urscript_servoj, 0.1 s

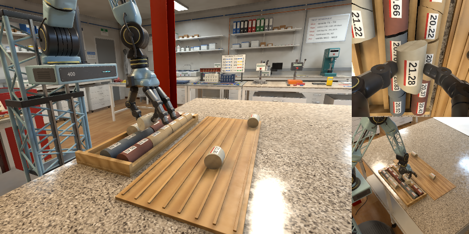R joints 18 32 13 133 -28 13 20, 536 -53 113, 7 0 -100, 100 -1 7, 39, tips 0 -32 175, 30 97 175, 0 30 177, -30 96 176. Torso joints 674. Base. Camera 931 -636 301, -41 87 -27, 91 42 -3
servoj([0.3188, 0.5501, 0.2270, 2.3286, -0.4818, 0.2315, 0.3454])
rq_move(190)
set_thumb([0.000, -0.032, 0.175])
set_index([0.030, 0.097, 0.175])
set_middle([0.000, 0.030, 0.177])
set_ring([-0.030, 0.096, 0.176])
set_torso([0.674])
set_base([0.000, 0.000, 0.0000])

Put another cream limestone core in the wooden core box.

servoj([0.3316, 0.5102, 0.1738, 2.4423, -0.4982, 0.1463, 0.3150])
rq_move(215)
set_thumb([0.000, -0.006, 0.166])
set_index([0.030, 0.094, 0.176])
set_middle([0.000, -0.008, 0.161])
set_ring([-0.030, 0.095, 0.176])
